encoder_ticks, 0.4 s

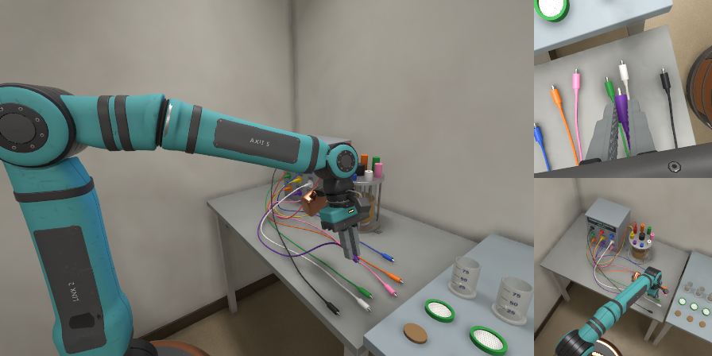R joints -4 -3 112 -15 66 -96, 635 -18 883, 11 -23 -97, -96 -27 -4, 12. Base. Camera 345 -469 1251, 19 93 -31, 97 -22 -7
2008,2015,3320,1875,2801,953,12,0,0,2048

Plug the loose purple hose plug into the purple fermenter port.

2029,2048,3186,2102,2923,903,0,0,0,2048
